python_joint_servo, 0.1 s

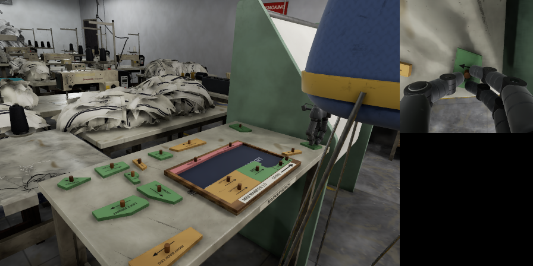R joints 77 98 -121 115 -48 -16 -160, 321 -683 35, 0 0 -100, -18 -98 0, 4, tips 0 -15 176, 15 14 178, -15 8 178. Torso joints 901. Base. Camera 47 505 427, 59 -73 -33, -76 -64 5
arm.servo_j([1.336, 1.712, -2.111, 2.002, -0.832, -0.271, -2.787])
arm.gripper.move(0.004)
arm.move_thumb(0.000, -0.015, 0.176)
arm.move_index(0.015, 0.014, 0.178)
arm.move_middle(-0.015, 0.008, 0.178)
torso.move(0.901)
base.move(0.000, 0.000, 0.000)

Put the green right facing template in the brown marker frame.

arm.gripper.move(0.000)
arm.move_thumb(0.000, -0.011, 0.175)
arm.move_index(0.015, 0.011, 0.177)
arm.move_middle(-0.015, 0.009, 0.177)
